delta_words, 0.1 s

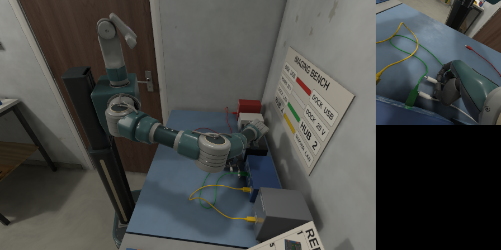R 192 673 584, 4 97 -26, -97 10 21, 0, tips 18 37 106, 21 53 108, 7 43 65, -9 40 58, -21 40 52. Base. Camera 1509, -1 59 81, 100 1 0

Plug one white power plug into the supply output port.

R up 9 open 1t500507497i499493497m500501498r500501499l500501499 B500500500
